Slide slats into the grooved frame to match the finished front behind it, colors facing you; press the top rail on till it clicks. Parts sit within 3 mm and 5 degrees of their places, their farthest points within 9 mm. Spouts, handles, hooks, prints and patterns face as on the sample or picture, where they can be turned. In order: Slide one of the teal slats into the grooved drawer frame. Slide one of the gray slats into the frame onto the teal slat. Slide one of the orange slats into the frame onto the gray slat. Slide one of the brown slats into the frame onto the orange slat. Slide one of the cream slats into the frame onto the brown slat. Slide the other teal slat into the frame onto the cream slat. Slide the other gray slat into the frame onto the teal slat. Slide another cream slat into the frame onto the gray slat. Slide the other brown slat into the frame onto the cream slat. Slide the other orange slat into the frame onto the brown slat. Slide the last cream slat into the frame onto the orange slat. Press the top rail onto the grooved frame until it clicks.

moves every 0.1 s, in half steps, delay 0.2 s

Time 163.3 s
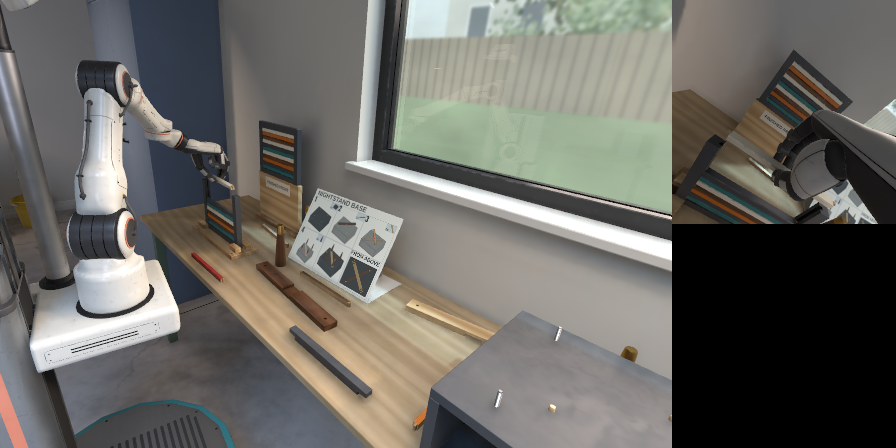C523 R384605614524595518572470562008t522552676i533581677m510581677r485561579l469560572e363514484

hold
R502498497
hold
R502498497
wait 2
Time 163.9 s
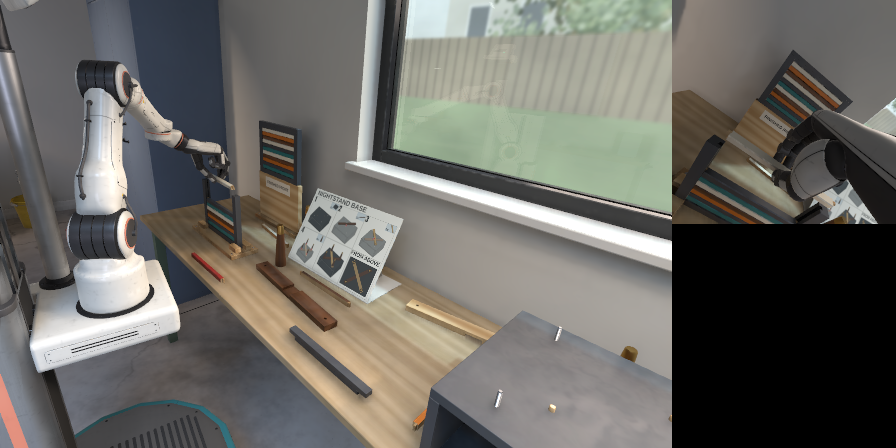C523 R384605614524595519572470562008t522552676i533581677m510581677r485561579l469560572e363514483

hold
R502508497495496497500
R504516498492492497500
R504518498494494498500
R502514497
R498510496500498500500
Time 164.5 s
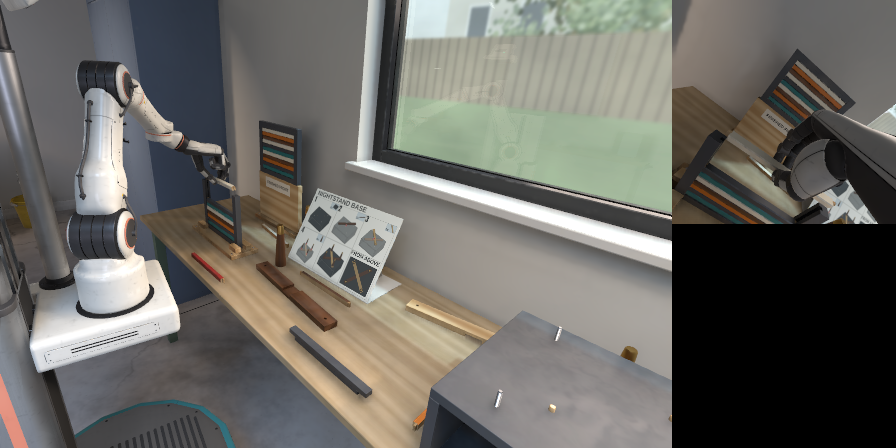C523 R385607614525595516570471565008t522552676i533581677m510581677r485561579l469560572e363514484

R495506497
R494500501500498500500
R495500504
R498502503503500502500
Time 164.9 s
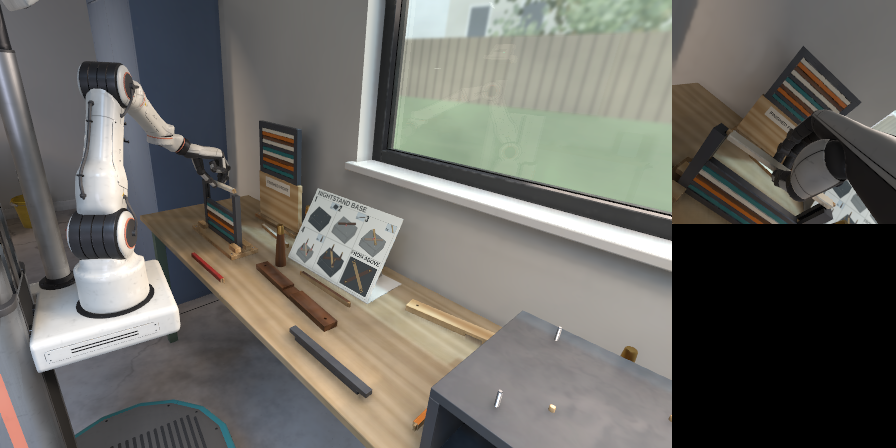C523 R384610613525596516569471567008t522552676i533581677m510580677r485561579l469560572e363514485

R500504500504500505500
R499504497504500505500
R498504496505500503500
R494504494503502502500
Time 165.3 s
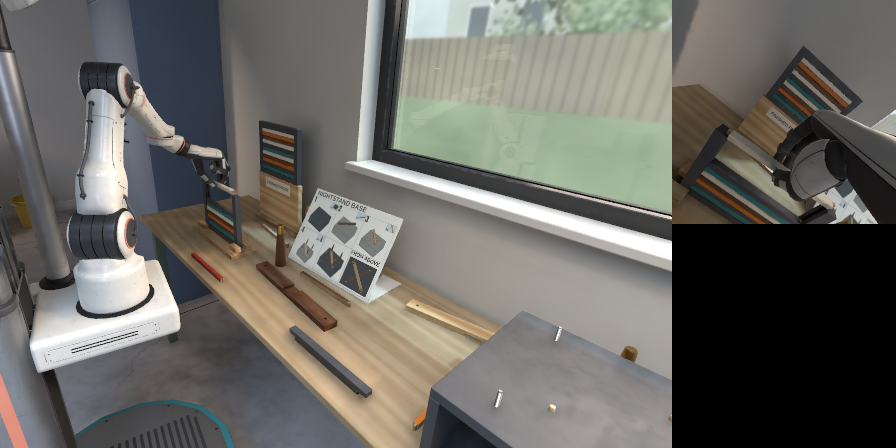C523 R384611614523596517569472567008t522552676i533581677m510580677r485561579l469560572e363514485

R493502493
R494502494497502505500
R499502494493502510500
R506500499487500515500
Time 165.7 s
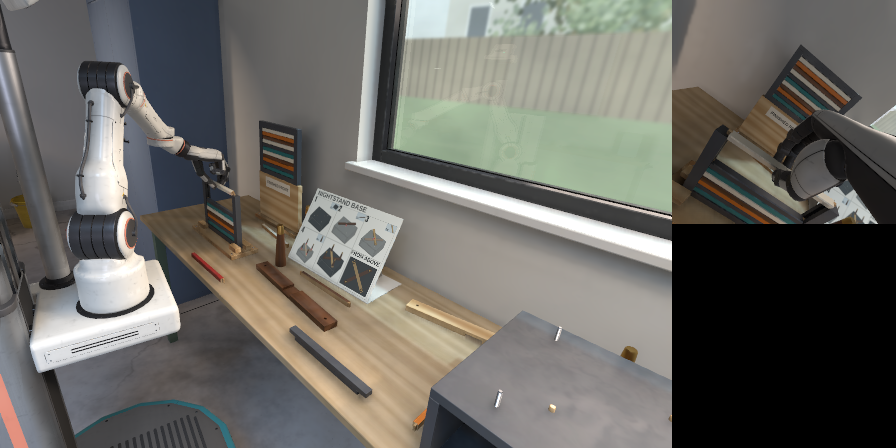C523 R384611614522596519570471565008t522552676i533581677m510581677r485561579l469560572e363514484

R511500502482500519500
R511502505481498521500
R510500507484498520500
R508498503491500513500
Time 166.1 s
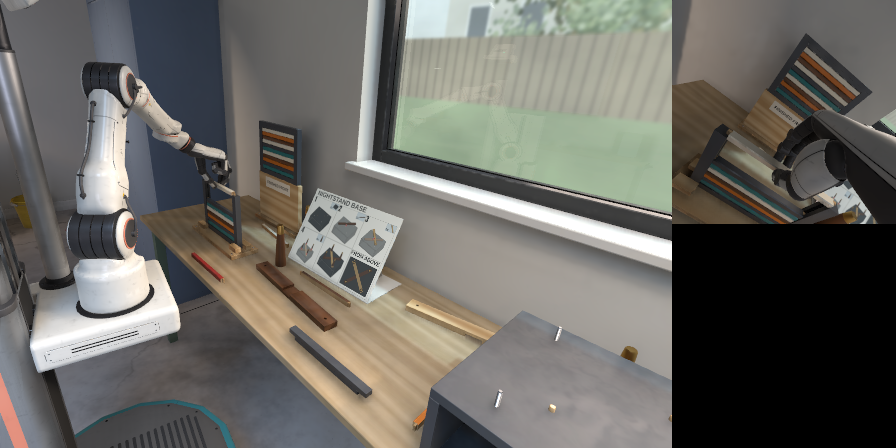C523 R384612614512599510573484566008t522553676i533582677m510581677r485561579l469560572e365515486

R503500499497500505500
R501502498
hold
hold
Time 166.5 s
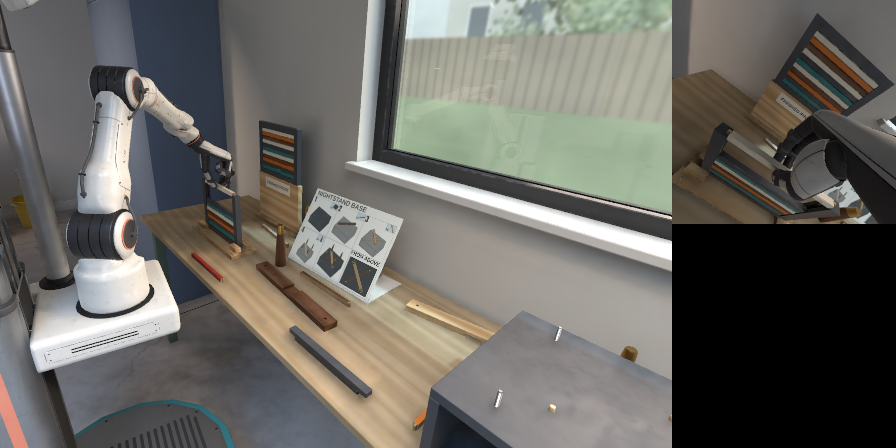C523 R385613614502600501573497568008t522552676i533581677m510581677r485561579l469560572e367516489

hold
R499502497
R499510497
R499524497
R499536497
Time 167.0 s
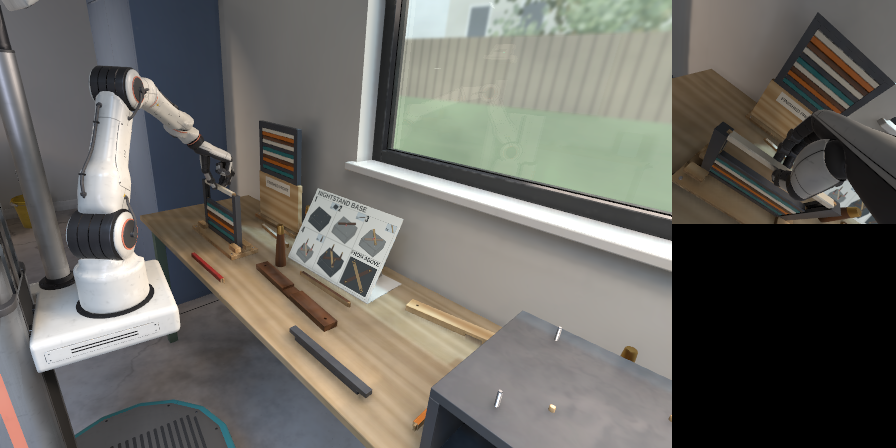C523 R385613614502600502573497568008t522552676i533581677m510581677r485561579l469560572e367516489

R499546497
R499552497
R499550497
R499540497
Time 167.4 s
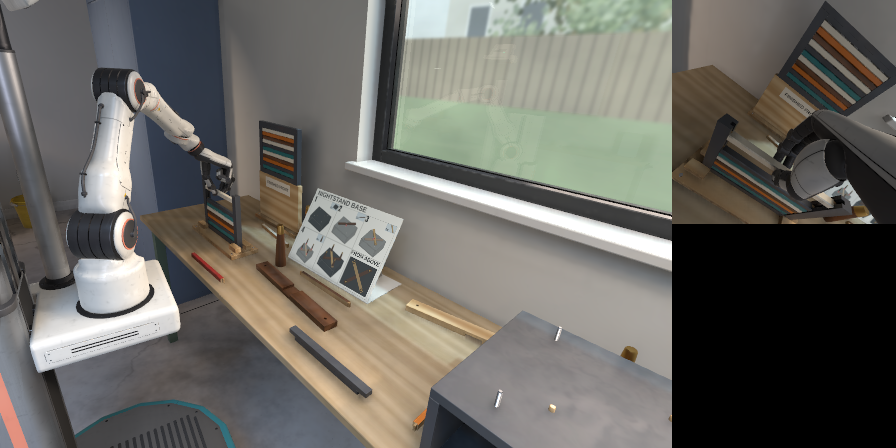C523 R385621614502600501573497568008t522552676i533581677m510581677r485561579l469560572e367518492

R499526497
R501514498
hold
R501504496
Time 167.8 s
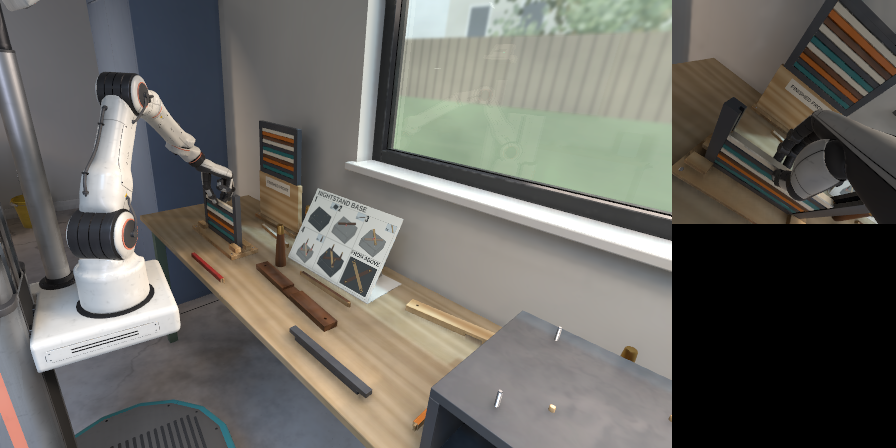C523 R385630614502600502574497568008t522552676i533581677m510581677r485561579l469560572e367520495

hold
hold
R501500498t501518494i498491497m499490496
R501498498t500506498i499497499m499497499
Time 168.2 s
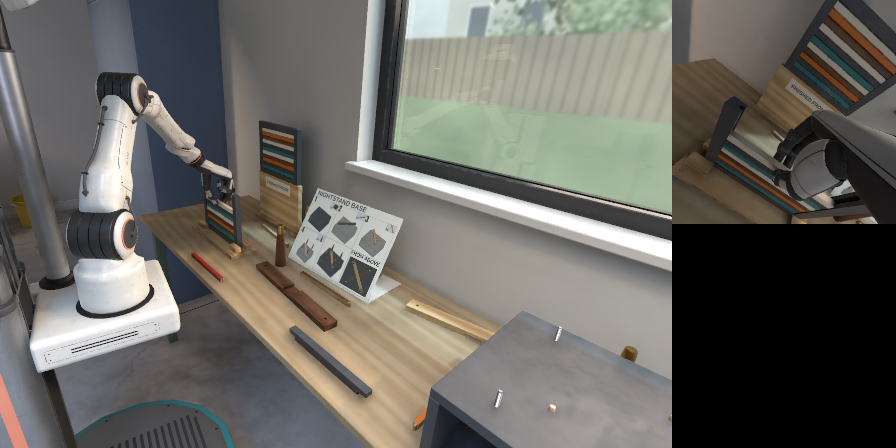C523 R384631614502600502573497568007t522552676i533581677m510581677r485561579l469560572e367520495

Rt500499500i500501500m500501500
R501496496t500499500i500501500m500501500
R501490496t500499500i500502500m500502500
R499478497t500498500i500502500m500502500
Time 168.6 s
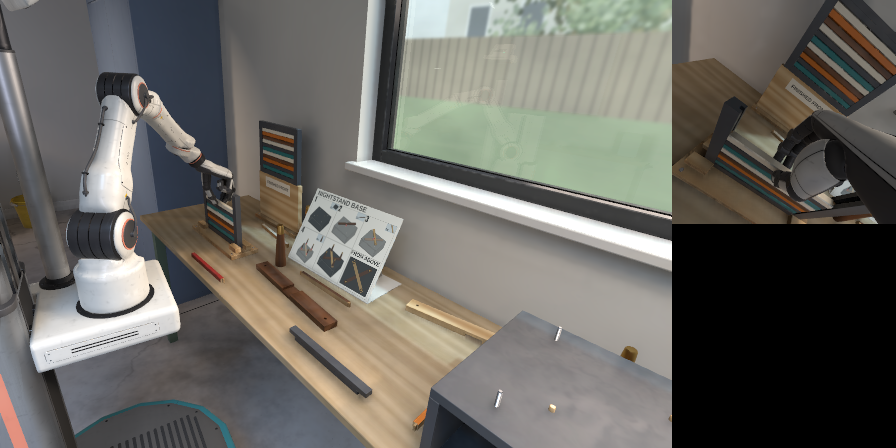C523 R385631614502600502573497568011t522550676i533583677m509582677r485561579l469560572e367520495

R501462498t500494500i500506500m500506500r500499502l500499502
R504446493502502501500t500494500r500500505
R519432479504508501500m500504500r500498505l501497507
R536424464510514500500r500497509l502496506
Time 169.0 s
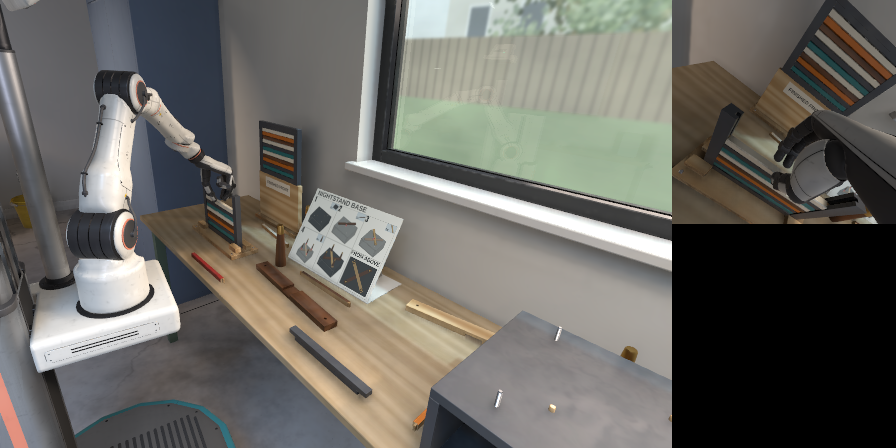C523 R385625614502600502574497568020t522546676i533587677m509587677r486560581l468559573e367519493

R547432452514522500500l501498507
R550446447516528501500r500499507l501500505
R550462452514532500500t499499500m500501500r500500503l501500503
R547470455513534502500m500501501r500500502l501500502
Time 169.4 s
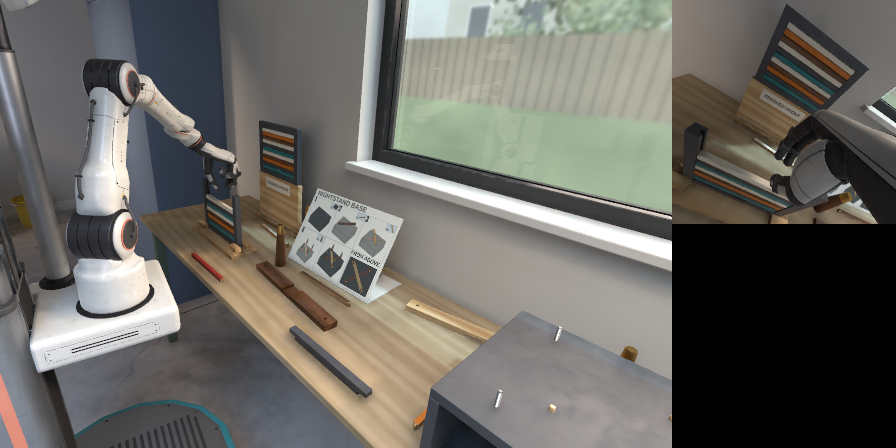C523 R393610607503599511582492557025t522544676i533590678m509589677r486557590l469555581e368513482

R541480460513536502500r500500501
R540484462512536503500l500500501
R539488464512536503500
R542490463512536503500
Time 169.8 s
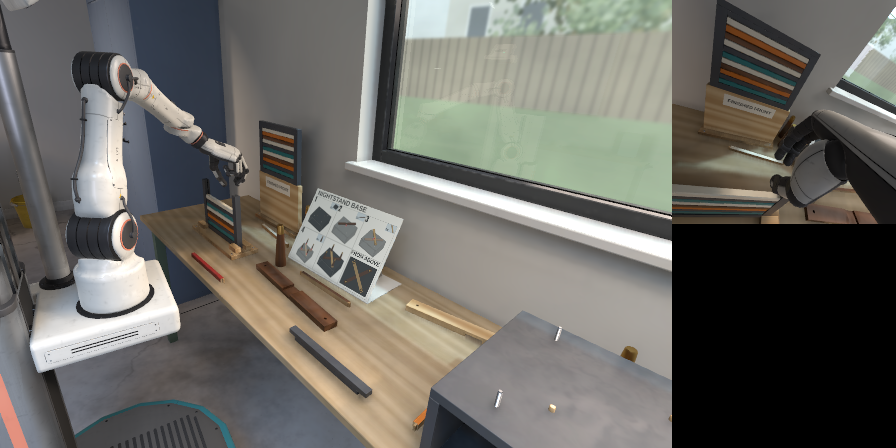C523 R403604598505598521594488533026t521543676i533590678m509590678r486557593l470555584e369509473

R541494460509536504500
R542498463508536506500
R543500464508536506500
R545502463508536506500
